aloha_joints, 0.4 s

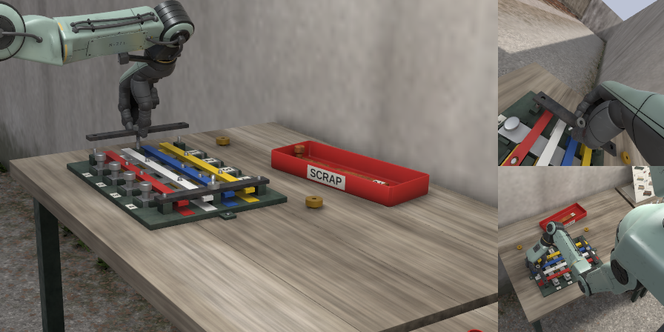R joints 6 19 75 38 -93 -87, 585 73 68, 0 1 -100, 11 99 1, 18, tips 19 37 148, 31 75 150, 8 74 150, -13 51 67. Torso joints 827. Base. Camera -262 -1365 501, 59 75 -30, 78 -62 1
[0.106, 0.334, 1.313, 0.658, -1.623, -1.519, 0.16, 0.019, 0.037, 0.148, 0.031, 0.075, 0.150, 0.008, 0.074, 0.150, -0.013, 0.051, 0.067, 0.827, 0.000, 0.000, 0.000]

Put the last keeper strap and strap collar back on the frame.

[0.108, 0.334, 1.308, 0.659, -1.633, -1.529, 0.03, 0.021, 0.064, 0.138, 0.029, 0.062, 0.145, 0.007, 0.061, 0.144, -0.013, 0.052, 0.067, 0.827, 0.000, 0.000, 0.000]
